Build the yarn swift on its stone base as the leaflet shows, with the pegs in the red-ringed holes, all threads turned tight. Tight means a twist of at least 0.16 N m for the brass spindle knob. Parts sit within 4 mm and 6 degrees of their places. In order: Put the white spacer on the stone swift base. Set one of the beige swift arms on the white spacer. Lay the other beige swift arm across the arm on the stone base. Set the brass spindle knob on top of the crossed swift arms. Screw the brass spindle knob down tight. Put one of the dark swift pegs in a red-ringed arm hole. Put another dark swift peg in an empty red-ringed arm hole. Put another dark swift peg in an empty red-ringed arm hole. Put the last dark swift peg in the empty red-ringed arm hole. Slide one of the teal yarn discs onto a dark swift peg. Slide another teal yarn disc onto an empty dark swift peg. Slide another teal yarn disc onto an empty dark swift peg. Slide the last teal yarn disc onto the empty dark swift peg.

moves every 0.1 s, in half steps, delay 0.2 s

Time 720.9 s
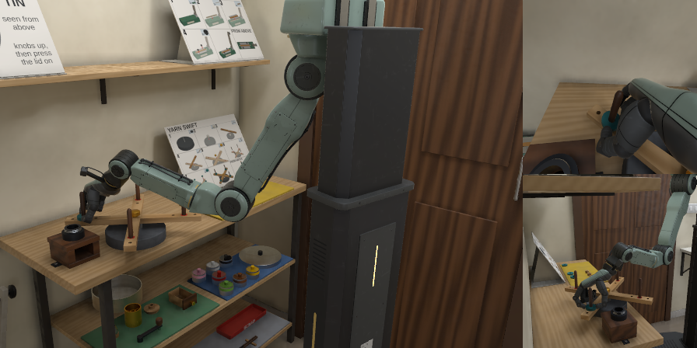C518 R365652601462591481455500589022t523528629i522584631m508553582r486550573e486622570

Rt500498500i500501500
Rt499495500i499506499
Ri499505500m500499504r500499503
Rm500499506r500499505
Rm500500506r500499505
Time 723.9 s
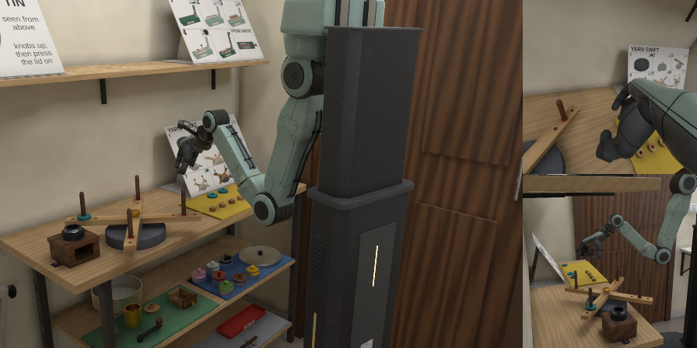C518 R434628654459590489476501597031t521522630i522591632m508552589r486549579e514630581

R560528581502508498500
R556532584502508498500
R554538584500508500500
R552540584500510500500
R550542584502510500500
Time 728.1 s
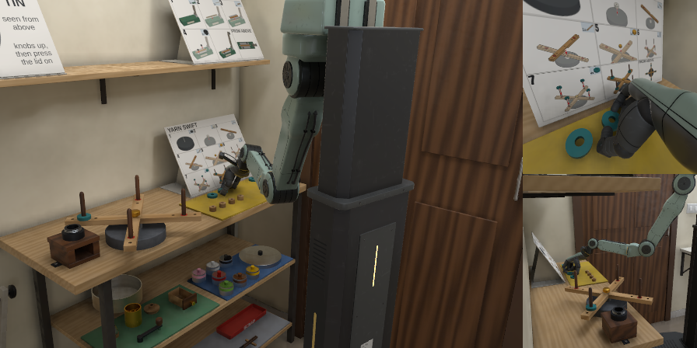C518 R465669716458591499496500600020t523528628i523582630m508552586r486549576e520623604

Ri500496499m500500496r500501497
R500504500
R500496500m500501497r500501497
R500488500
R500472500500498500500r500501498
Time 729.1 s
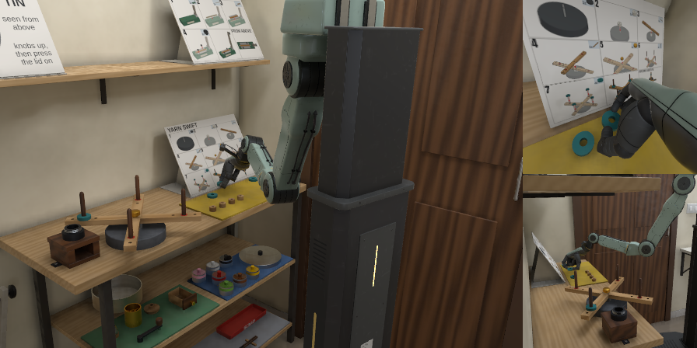C518 R464660712458591496489499599020t522529629i523582630m508553580r486550571e520623604

R464456411498480500500r500500501
R464456411498478500500t500502499
R464456409498478500500i501496499m500500499r500500499
R464458409498478500500t500503499m500500498r500500498
R464458409498478500500m500500497r500501497
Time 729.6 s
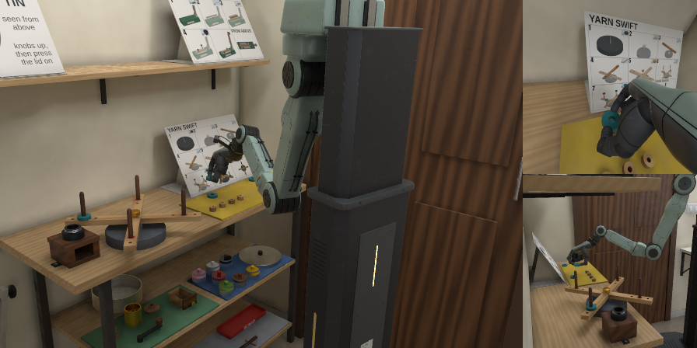C518 R456647689460591489471499596020t523529629i523582630m508553581r486550573e521627594

R464458409498478500500
R464460407498478500500
R464462409498478502500
R464464407498478502500
R462466406496478500500
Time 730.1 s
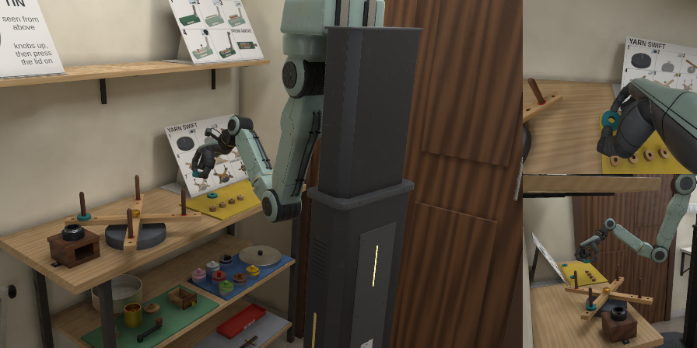C518 R447636666463591482455499589020t523529629i523582631m508553578r486551570e520630585

R462468406496478500500
R462470406498476500500
R462472404498476500500
R462474404498478500500
R460478404498478500500
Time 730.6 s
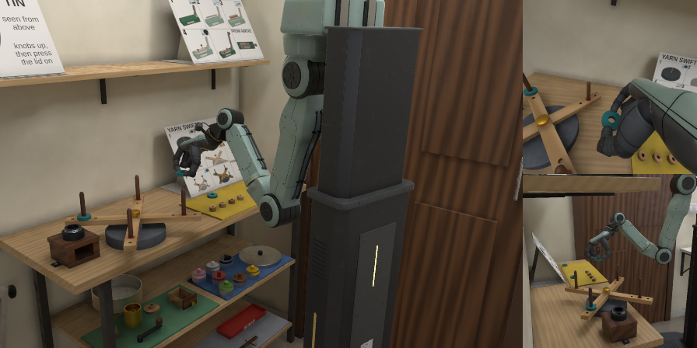C518 R436626637468591474436499577020t523529629i523582631m508553578r486551570e519631580

R460480402498478500500
R460484402498478500500
R462486402498476500500
R462486402498478502500
R460486402498478502500
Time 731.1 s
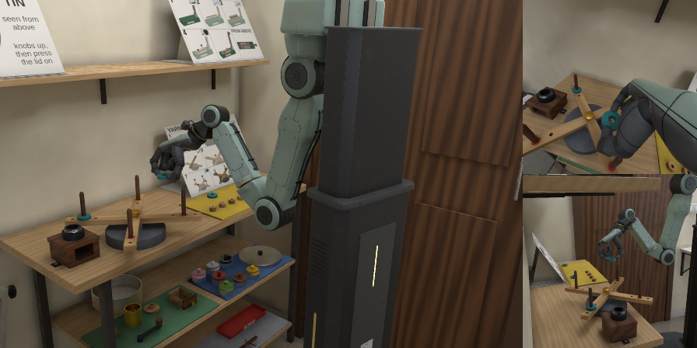C518 R426621609474591468422500562020t523529629i523582631m508553578r486551570e515631575

R460488402498478500500
R460488402498480500500
R462492404498480500500
R464496411498482500500
R471506431498482502500
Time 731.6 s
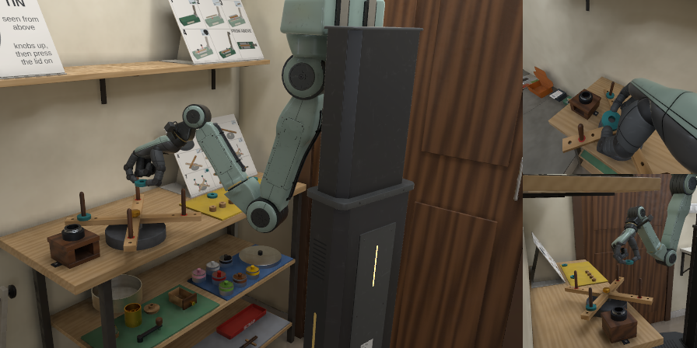C518 R416617582481591463411500545020t523529629i523582631m508553578r486551570e509631571

R480520453498482502500
R491534478498488500500
R498544494498492500500
R500538500t500502499
R502528500t500501499i500497499m500500501r500500501
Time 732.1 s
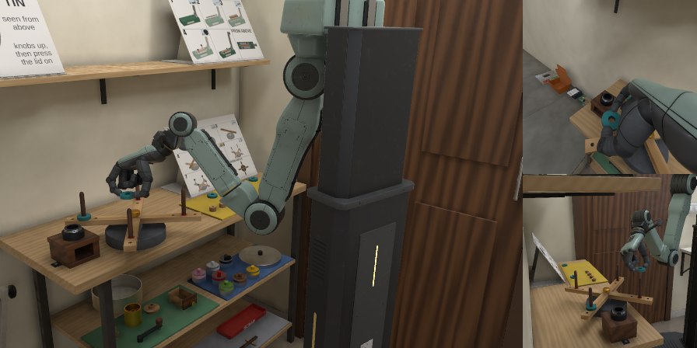C518 R410623568487591460405500532020t523529629i523582631m508553578r486551570e508631568

R500514500
R500504500m500500502r500499502
Rm500500502r500499502
hold
hold
R502506500
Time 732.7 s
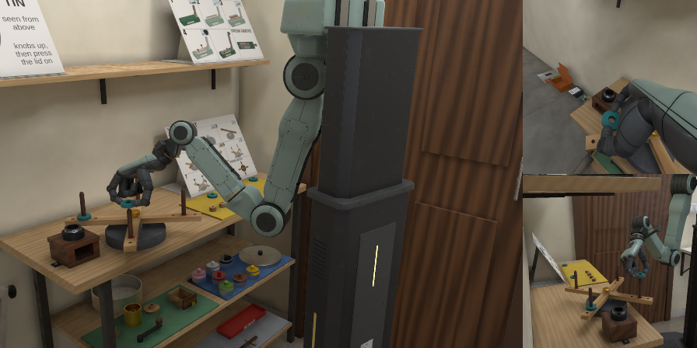C518 R411628568487591460405500531020t523529629i523582631m508553581r486550572e512632566

R504514502
R502518502
R500522500
R500524500
R502530500
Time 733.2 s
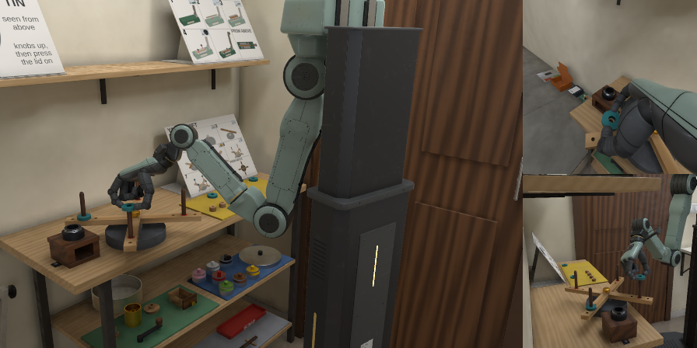C518 R411631568487591460405500531020t523529629i523582631m508553581r486550572e514632566

R500538500
R500546500
R500554500
R500554500
R500546500
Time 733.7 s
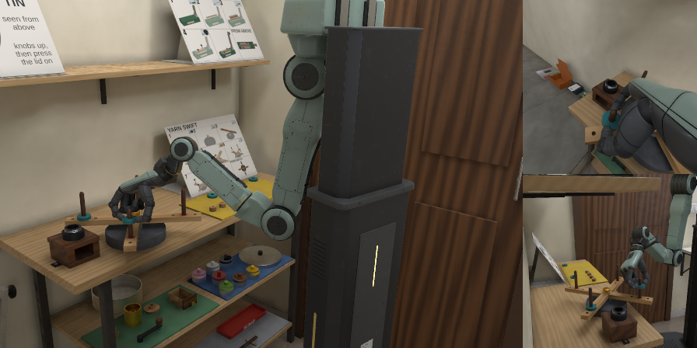C518 R411640568487591460405500531020t523529629i523582631m508553581r486550572e519633564

R502536500
R502524500
R500516500
R500508500
hold
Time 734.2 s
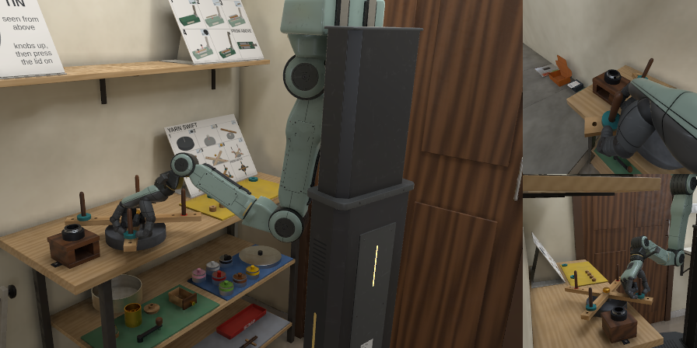C518 R411652568487591460405500531020t523529629i523582631m508553581r486550572e525634563

hold
hold
Ri500499500
Rt500500501i500499500
Rt500499500i500501500
hold
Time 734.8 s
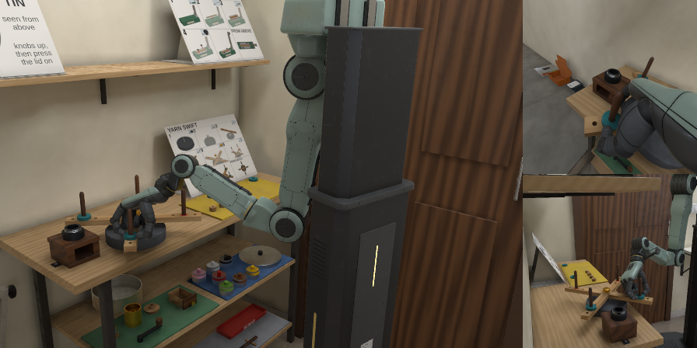C518 R411653568487591460405500531020t523529629i523583631m508553581r486550572e525634563

Rt500499499
Rt500498500i500501500
Rt499494500i499506500
Rt499493502i499507500m500499504r500499504
Rt499497501i499505500m500499506r500499505
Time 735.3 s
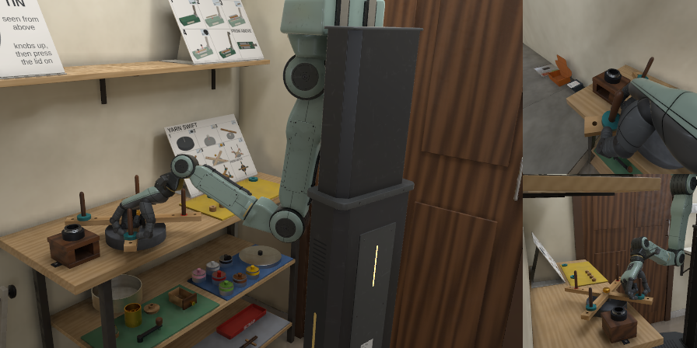C518 R411653568487591460405500531023t523526629i523584631m508553581r486550572e525634563

Rm500500506r500499505
Rm500500504r500500504
Rm500500503
R500496504
R502490510
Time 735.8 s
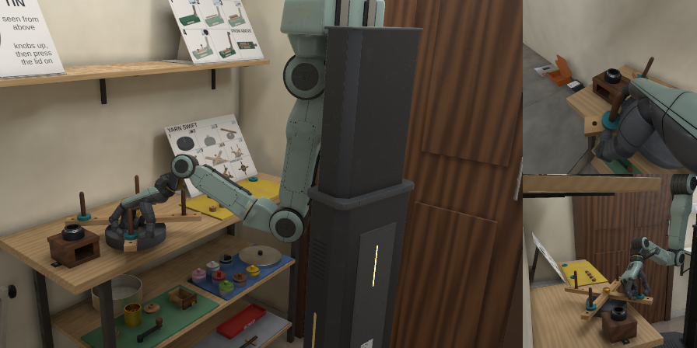C518 R411653568487591460405500531030t522522630i522591631m508552588r486549579e525634563

R507476520i500500501
R509460530
R511452530500504500500
R511450524500512500500
R513454533500516500500
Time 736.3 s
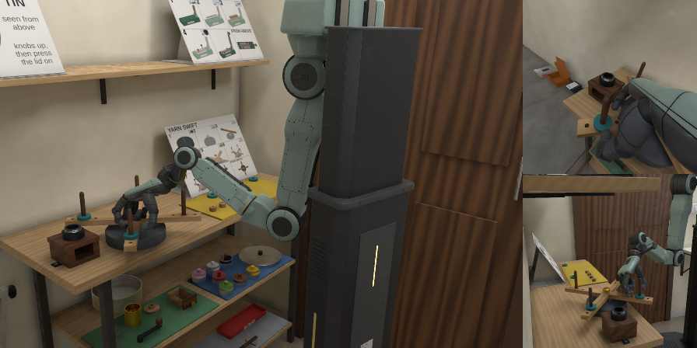C518 R413646573487591460405500532030t522522630i522591632m508552589r486549579e523634564

R525460557500518500500
R533468577500520498500
R536472587500520498500
R538474592500520500500
R540474592502522500500
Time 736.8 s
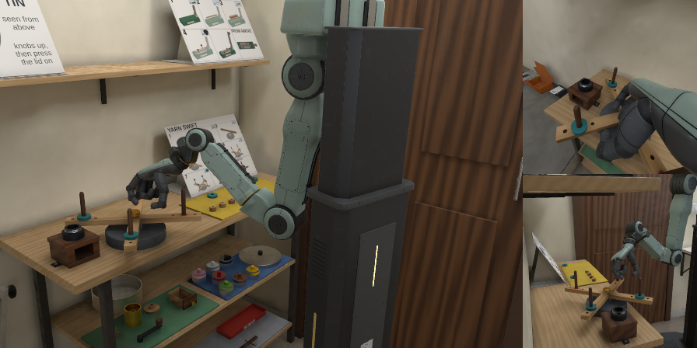C518 R419635588480590462412500547030t522522630i522591632m508552589r486549579e522633566

R538474592502524498500
R538478592500524498500
R540484594500524498500
R540488596502524498500
R540496594502524498500
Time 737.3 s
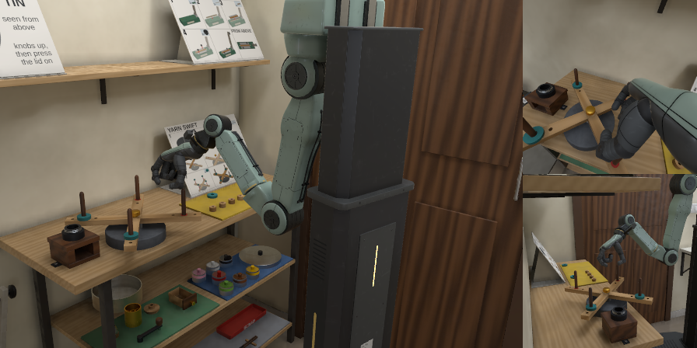C518 R429628614472590467424500565030t522522630i522591632m508552589r486549579e520633571

R540502594502524500500
R538508596502524500500
R538516594502524498500
R538522592502524498500
R538528592502524500500
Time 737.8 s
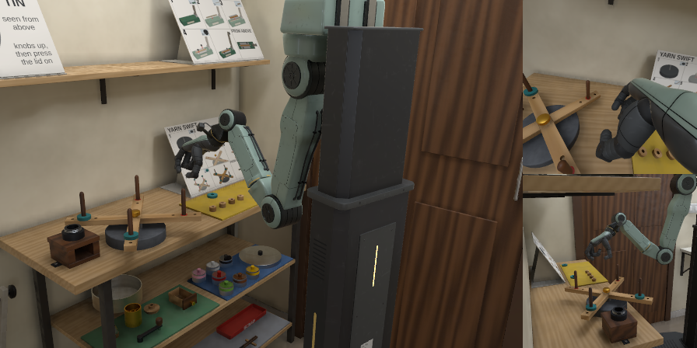C518 R440628641465590475441500581030t522522630i522591632m508552589r486549579e520632578

R538534590502524500500
R538540588500524500500
R536544589502524500500
R536546587502524498500
R536548585502524498500
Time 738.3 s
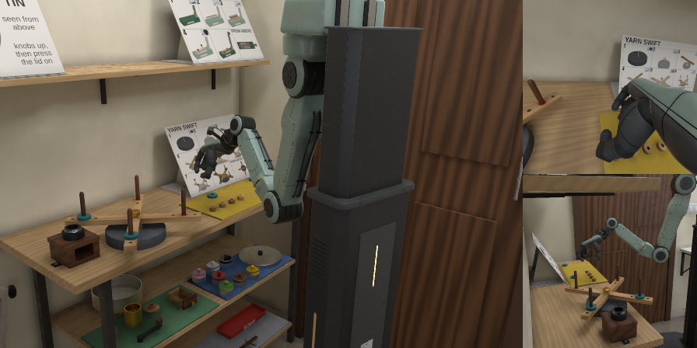C518 R450636667461590482460501592030t522522630i522591632m508552589r486549579e521631584

R536548585502524500500
R534550585502524500500
R534552583502524500500
R529556569502522500500
R520556549504520498500
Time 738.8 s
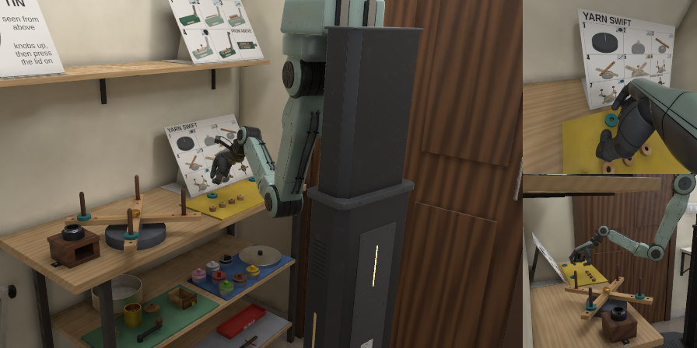C518 R459648688458590490479501598030t522522630i522591632m508552589r486549579e522629590

R511550530504518498500
R505536512502512500500
R500522502502506500500
R500510498
hold
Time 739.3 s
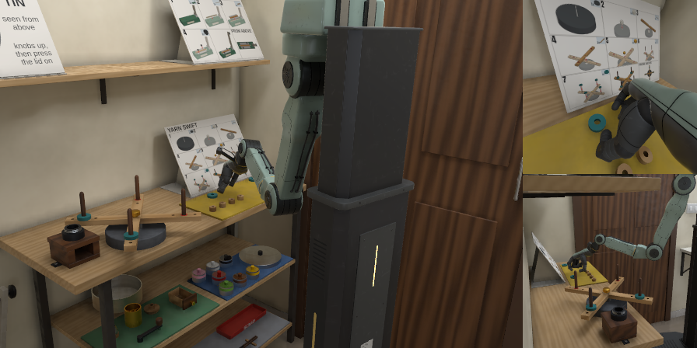C518 R464662701457590498496500600030t522522630i522591632m508552590r486549579e522628593

hold
R498500500
hold
hold
R496504500
R490510500
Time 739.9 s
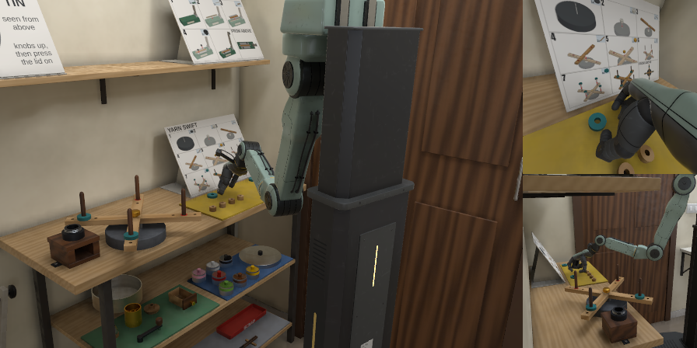C518 R464662701458591499496500600030t522522630i522591632m508552590r486549579e522628592

R482516501
R476522501
R476524499
R478522499
R484516499
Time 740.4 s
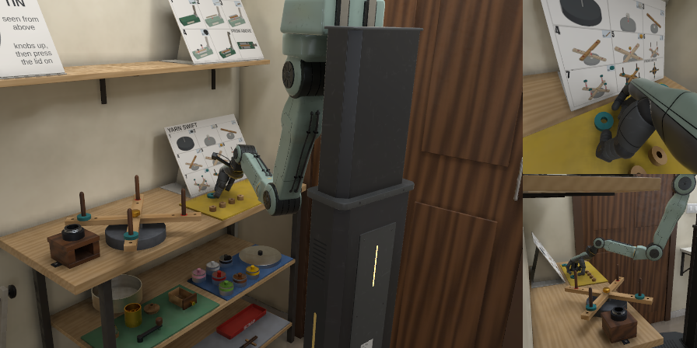C518 R460666701458591498496500600030t522522630i522591632m508552590r486549579e521628593

R490510500
R494510498
Rt500499501i500501501
Rt500503499i500497499
Rt501505499i501496499
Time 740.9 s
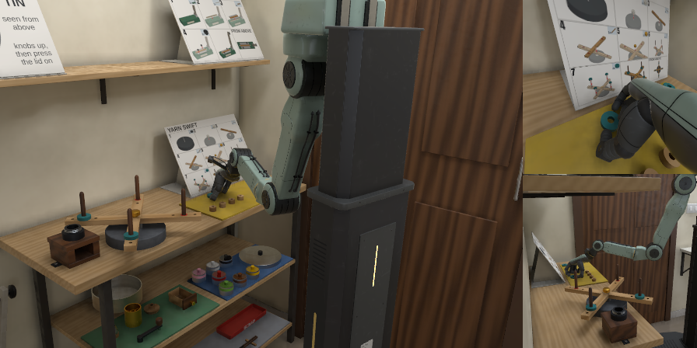C518 R457669701457590499496499600030t522522629i522590631m508552590r486549579e520628593

hold
Rt500504500i500495500
Rt500504500i500495500
hold
Rt499504500i500496500
